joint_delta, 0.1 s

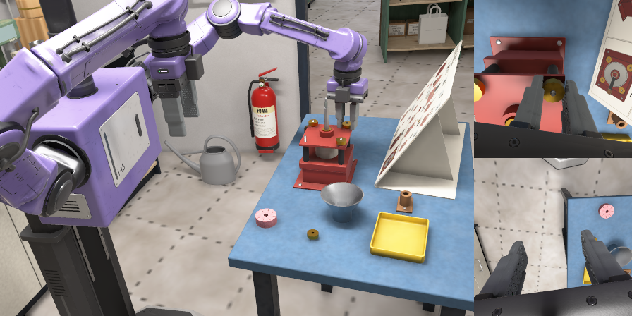R joints 154 45 71 110 95 128 -163, 340 -152 368, 0 0 -100, 0 100 0, 66. L joints 125 31 38 69 -23 -90 -62, 613 293 139, 0 0 -100, 95 -31 0, 26. Torso joints 668. Base. Camera 634 -855 710, -24 83 -50, 97 22 -11

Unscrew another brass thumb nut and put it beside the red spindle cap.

L531459421500562538800474 B500500500
